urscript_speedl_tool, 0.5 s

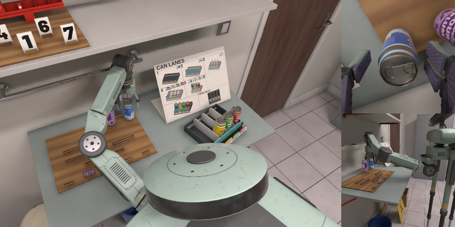R -170 843 857, 0 100 1, -100 0 -5, 77. Base. Camera 948, 3 72 69, 100 -4 0

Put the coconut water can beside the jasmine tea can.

speedl(in_tool([0.000, 0.000, -0.001, 0.00, 0.00, 0.00]), a=5)
rq_move(161)
set_base([0.000, 0.000, 0.000])
